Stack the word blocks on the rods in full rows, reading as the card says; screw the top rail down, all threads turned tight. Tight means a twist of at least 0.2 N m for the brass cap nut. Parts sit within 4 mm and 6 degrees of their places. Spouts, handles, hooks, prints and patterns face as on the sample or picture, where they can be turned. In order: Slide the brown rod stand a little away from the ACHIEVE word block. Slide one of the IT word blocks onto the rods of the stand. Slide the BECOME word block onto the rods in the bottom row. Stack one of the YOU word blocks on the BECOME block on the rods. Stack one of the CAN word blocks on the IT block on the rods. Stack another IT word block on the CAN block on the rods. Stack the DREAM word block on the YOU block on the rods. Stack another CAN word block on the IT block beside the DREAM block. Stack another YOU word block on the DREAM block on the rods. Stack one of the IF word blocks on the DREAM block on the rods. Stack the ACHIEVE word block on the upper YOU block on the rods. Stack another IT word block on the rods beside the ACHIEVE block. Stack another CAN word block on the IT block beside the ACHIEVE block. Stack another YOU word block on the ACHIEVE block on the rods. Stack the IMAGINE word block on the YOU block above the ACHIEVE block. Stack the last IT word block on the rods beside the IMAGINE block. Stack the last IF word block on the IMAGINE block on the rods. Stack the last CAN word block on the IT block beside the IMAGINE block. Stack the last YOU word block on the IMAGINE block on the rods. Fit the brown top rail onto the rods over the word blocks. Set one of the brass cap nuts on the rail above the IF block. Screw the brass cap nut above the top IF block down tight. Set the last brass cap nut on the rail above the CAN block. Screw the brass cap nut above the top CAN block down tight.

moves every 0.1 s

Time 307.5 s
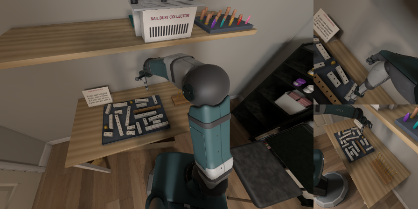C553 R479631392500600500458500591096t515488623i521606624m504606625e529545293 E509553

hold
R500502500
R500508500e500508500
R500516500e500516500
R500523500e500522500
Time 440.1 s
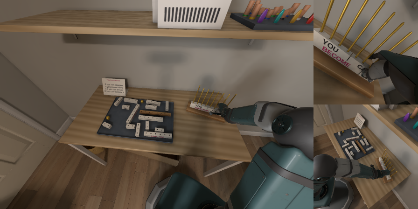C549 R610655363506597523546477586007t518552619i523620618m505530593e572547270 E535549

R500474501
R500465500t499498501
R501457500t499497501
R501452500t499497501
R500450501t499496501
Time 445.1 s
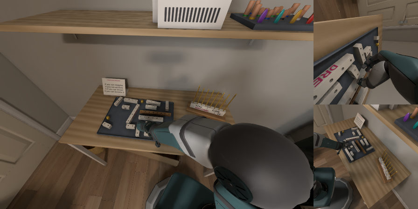C549 R484655339521572566402513516033t515523625i524571626m507571625e532541258 E535549

hold
hold
R500505501
R501510503
R501513503
R500513501
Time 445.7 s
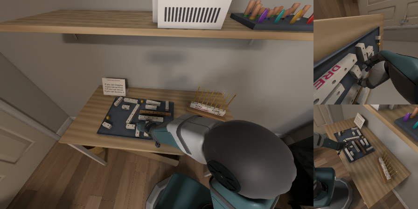C549 R484659340521572566402513516033t515523625i524571626m507571625e531543260 E535549

R500513500
R500512500
R500509500
R500506500
hold
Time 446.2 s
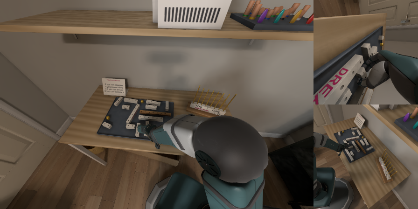C549 R484664340521572566402513516033t515523625i524571626m507571625e528546264 E535549

hold
hold
Rt500506500i500494500m500495500
hold
Ri500494500m500495500
Rt500505500i500494500m500495500
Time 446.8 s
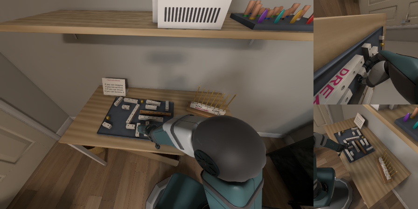C549 R484664340521572566402513516024t515528625i524566626m507567626e528546264 E535549

Rt500500499i500499500m500497500
Rt500504499i500498499m500498499
Rt501509497i499497498m500497498
Rt501512497i499495498m500496498
hold
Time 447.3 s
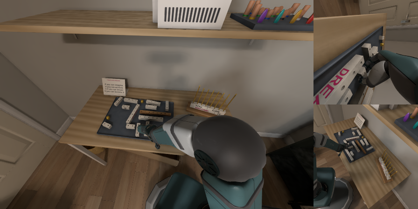C549 R484664340521572566402513516021t516529624i524565625m507565625e528546264 E535549

hold
R500490501
R502480502500501500500
R510476505500503501500
R520478509499506501500
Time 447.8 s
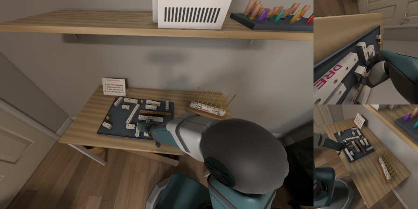C549 R486658341522572566402513518021t516529624i524565625m507565625e531543261 E535549

R533482515499510502500
R543486518499513503500
R550493520499515503500
R553497521499516503500
R555501520500516503500
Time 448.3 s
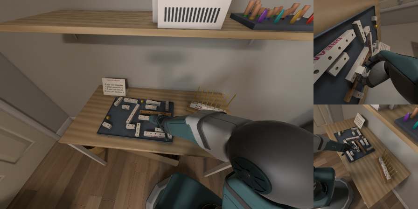C549 R504652348531575559407509537021t516529624i524565625m507565625e540540259 E535549

R556503519500516504500
R557505518500516503500
R558506517500516503500
R557507516500516503500
R556507515501516503500
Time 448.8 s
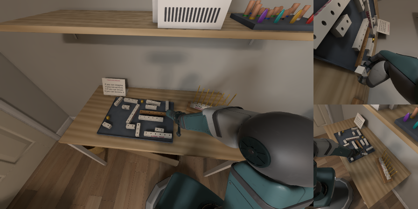C549 R535655358542578547423503564021t516529624i524565625m507565625e547541263 E535549

R549509512501513503500
R540512509501511502500
R526517505500507501500
R513521502
R505518501
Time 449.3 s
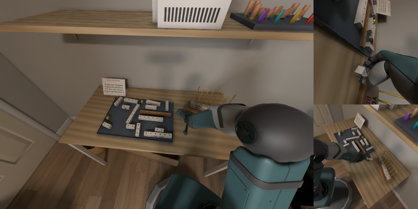C549 R552661361546579540434500575021t516529624i524565625m507565625e551545271 E535549

R502512500
R501506500
hold
Rt500509498m499495498
hold
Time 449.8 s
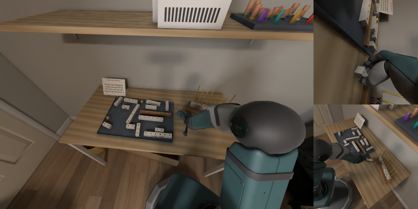C549 R553665361546579540434500575020t515530624i524564625m507566625e551547274 E535549

R500500500500501501500t501506498i500496499m499496498
R501499500497504504500t500502500i500499500m500499500
R501499501494508508500t500499500i500501500m501501500
R501499502492511511500
R501499503491514513500i500501500
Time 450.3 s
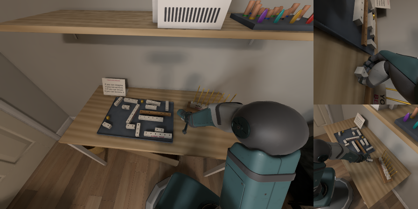C549 R553665361542586530442500581023t514528624i524565625m507567625e552546273 E535549

R502498503491516514500
R502499503492518515500
R502500502493519515500t501501500
R502500502494519515500
R503499502495520515500
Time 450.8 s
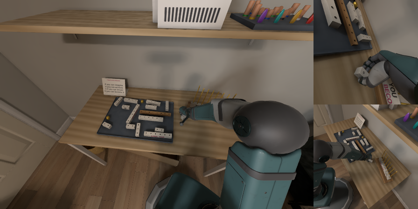C549 R553666362523597507470500596023t515528624i524566625m507567625e553547274 E535549

R503500501497520515500
R503500501498520514500
R503500500499519513500t500501499
R503500500500517511500m499500500
R502500500500514509500
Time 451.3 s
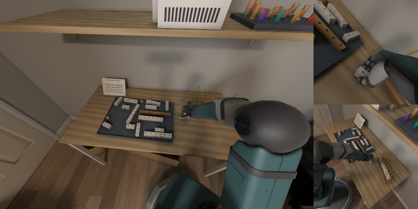C549 R553666362501600500502500600023t515528624i524566625m507567625e554547274 E535549

R502500500500512508500
R502500500500510507500
R501500500500506504500
Rm501500500
R500500500500501500500
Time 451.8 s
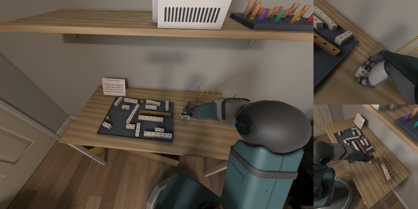C549 R553666362489599500519502598023t515528623i524566625m506567625e555547275 E535549

hold
R501500500500500500500t500500501
hold
R500500500
Rt500496500i500504500m500504500
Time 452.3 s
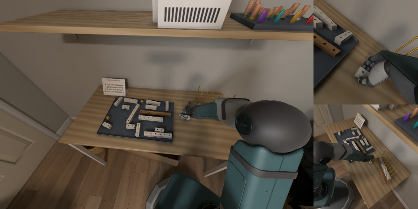C549 R553666362489599500519502598024t515528624i524566625m507567625e555547275 E535549

R500499500
Ri500504500
Rt500497500
Rm499501500
Ri500501500
hold
R500495500t500499500i500501500
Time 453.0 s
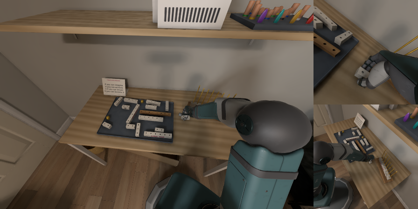C549 R553666362489599500519502598034t515523624i524571625m506572625e555547274 E535549

R500487500
R501480500
R502476500500498498500
R504477501500495496500
R507482501500491493500
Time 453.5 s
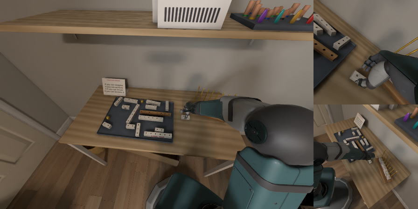C549 R554656362492600500516501599035t515522624i524572625m506572625e555544268 E535549

R509489500500489491500
R509494500500489491500
R508501500500491492500
R506510500500493494500
R504515500500495496500
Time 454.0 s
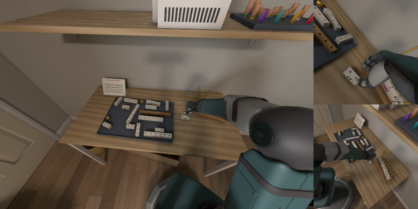C549 R559655362506600500499500600035t515522624i524572625m506572625e555543268 E535549

R502512500
R501507500
R500503499
hold
hold
